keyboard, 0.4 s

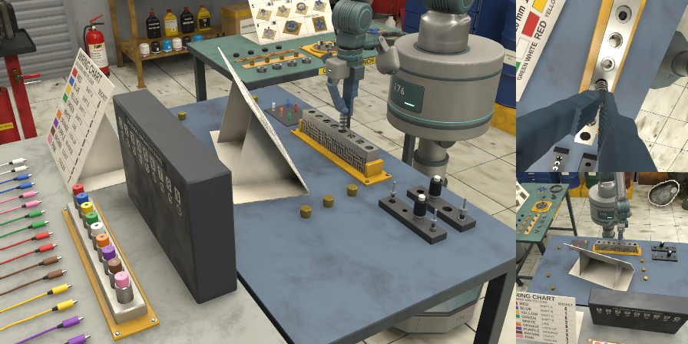R 223 583 1333, 1 100 2, 88 -2 48, 4. Base. Camera 726, -1 50 87, 100 2 0

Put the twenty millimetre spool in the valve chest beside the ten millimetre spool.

> f25 x4
